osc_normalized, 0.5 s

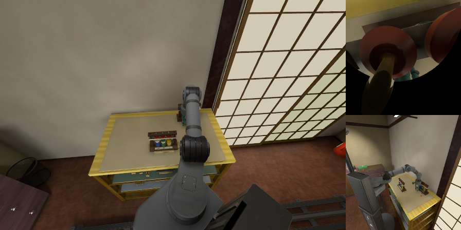R 494 -453 34, 0 0 -100, -9 -100 0, 32. Base. Camera 2 115 866, 54 -46 -70, -65 -76 0

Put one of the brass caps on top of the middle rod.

[0.000, 0.001, -0.035, 0.000, 0.000, 0.000, 1.00, 0.000, 0.000, 0.000]
